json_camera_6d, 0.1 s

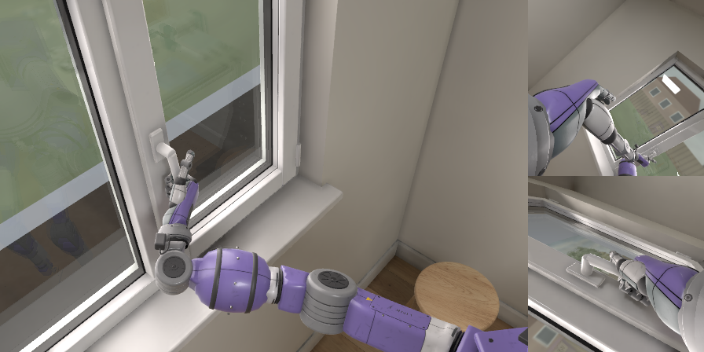R -212 -20 1038, -65 -70 30, 75 -53 39, 0, tips 63 98 78, 23 43 59, 5 43 53, -12 42 50. L 139 335 408, -40 -61 68, 92 -27 29, 96, tips 15 12 123, 21 -106 124, 4 -106 125, -13 -107 122. Camera 2055, -2 -72 -70
{"right": {"position": [-0.212, -0.020, 1.038], "rotation": [0.111, -0.477, -0.872, 0.753, -0.532, 0.387], "gripper": 0.000, "thumb": [0.063, 0.098, 0.078], "index": [0.023, 0.043, 0.059], "middle": [0.005, 0.043, 0.053], "ring": [-0.012, 0.042, 0.050]}, "left": {"position": [0.139, 0.335, 0.408], "rotation": [-0.006, -0.742, -0.671, 0.919, -0.269, 0.289], "gripper": 0.096, "thumb": [0.015, 0.012, 0.123], "index": [0.021, -0.106, 0.124], "middle": [0.004, -0.106, 0.125], "ring": [-0.013, -0.107, 0.122]}}

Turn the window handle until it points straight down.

{"right": {"position": [-0.227, -0.008, 1.025], "rotation": [0.113, -0.497, -0.860, 0.759, -0.516, 0.398], "gripper": 0.000, "thumb": [0.065, 0.096, 0.080], "index": [0.023, 0.043, 0.056], "middle": [0.006, 0.045, 0.053], "ring": [-0.013, 0.043, 0.048]}, "left": {"position": [0.140, 0.334, 0.409], "rotation": [-0.007, -0.742, -0.671, 0.919, -0.270, 0.289], "gripper": 0.096, "thumb": [0.015, 0.012, 0.123], "index": [0.021, -0.106, 0.124], "middle": [0.004, -0.106, 0.125], "ring": [-0.013, -0.107, 0.122]}}
